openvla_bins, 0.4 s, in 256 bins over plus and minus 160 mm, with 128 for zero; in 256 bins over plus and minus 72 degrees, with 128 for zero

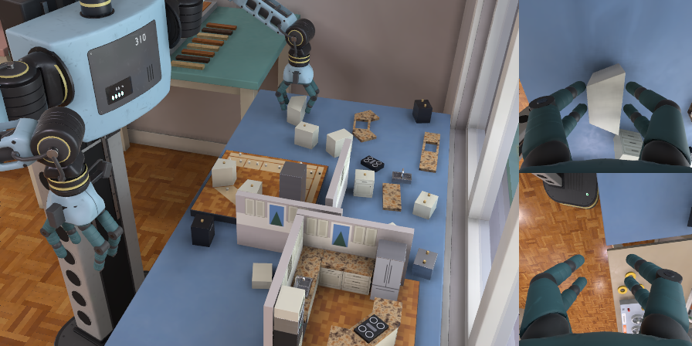R -285 127 962, 1 81 59, 92 23 -32, 56, tips 19 -36 131, 19 36 131, -19 36 131, -19 -36 131. L 111 -202 1725, 0 81 59, 97 14 -19, 53, tips 19 35 131, 19 -34 131, -19 -36 131, -19 35 131. Base. Camera 894, 0 -81 -59

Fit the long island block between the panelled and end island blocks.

128 128 128 128 128 128 128 128 128 128 128 128 128 128 128 128 128 128 128 128 128 128 128 128 128 73 128 118 128 128 138 128 128 137 128 128 119 128 128 128 128
